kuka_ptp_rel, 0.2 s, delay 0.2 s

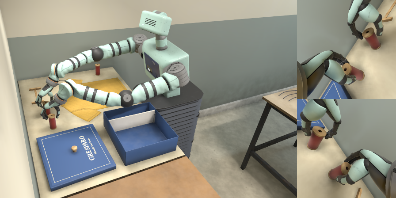R joints 93 24 -62 40 81 -65 41, 749 -63 71, 0 1 -100, 97 25 0, 43, tips 13 12 104, 18 67 105, 4 67 105. L joints 82 15 -24 44 53 -80 36, 741 61 71, 0 0 -100, -96 26 0, 37, tips 13 -15 104, 18 -64 105, 4 -67 105. Torso joints 172. Base. Camera 846 1207 923, -43 -72 -55, -88 46 8

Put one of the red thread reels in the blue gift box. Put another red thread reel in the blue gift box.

R: GRIP(35.6)
R: SET_thumb({thumb_x 0.1, thumb_y -0.2, thumb_z -0.4})
R: SET_index({index_x 0.0, index_y 0.5, index_z 0.5})
R: SET_middle({middle_x 0.0, middle_y 1.6, middle_z 0.0})
L: GRIP(36.4)
L: SET_thumb({thumb_x -0.7, thumb_y 5.8, thumb_z 0.5})
L: SET_index({index_x 0.0, index_y -3.8, index_z 0.8})
